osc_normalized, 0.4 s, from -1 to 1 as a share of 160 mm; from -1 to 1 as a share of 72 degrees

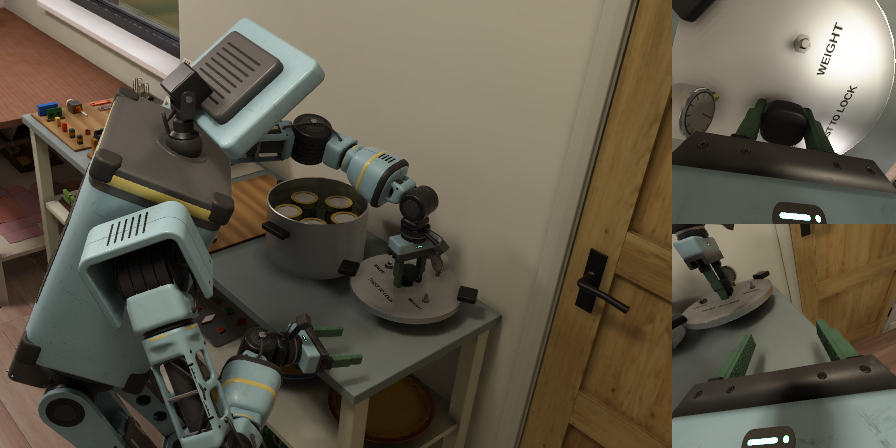R 431 -67 64, 93 29 -20, 30 -95 -2, 86. L 614 161 76, 0 0 -100, -93 -36 0, 49. Base. Camera 171 -1315 1082, 15 86 -49, 99 -13 7

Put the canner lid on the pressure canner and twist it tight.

[0.000, 0.000, 0.000, 0.000, 0.000, 0.000, -0.56, -0.036, 0.036, 0.608, 0.001, 0.000, 0.035, 0.51, 0.000, 0.000, 0.000]
